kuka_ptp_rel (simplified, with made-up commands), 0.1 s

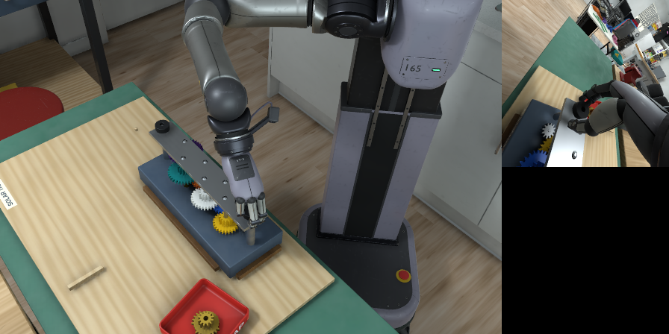R joints 150 93 31 113 -90 -56 -4, 452 -307 1008, -2 0 -100, 91 42 -2, 35, tips 12 16 105, 20 63 106, 5 63 105, -8 34 56. Torso joints 817. Base. Camera 1011 -240 1730, -67 -8 -74, -13 99 1

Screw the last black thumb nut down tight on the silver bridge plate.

PTP_REL {A1 -3.63, A2 -5.02, A3 0.54, A4 -5.15, A5 11.37, A6 -2.43, A7 -16.52}
GRIP(34.3)
